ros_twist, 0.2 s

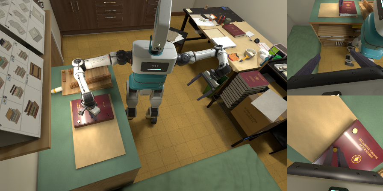R 408 -448 65, 0 0 -100, -64 -77 0, 17. L 307 292 258, 13 -58 -80, -93 -35 10, 128. Base. Camera 986 -248 1151, -58 14 -80, 8 99 12

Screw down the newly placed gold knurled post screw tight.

right_twist: {linear: {x: 0.006, y: -0.001, z: 0.000}, angular: {x: 0.00, y: 0.00, z: -2.07}}
right_gripper: {position: 0.001}
left_twist: {linear: {x: 0.000, y: 0.000, z: 0.000}, angular: {x: 0.00, y: 0.00, z: 0.00}}
left_gripper: {position: 0.128}
cmd_vel: {linear: {x: 0.000, y: 0.000}, angular: {z: 0.00}}
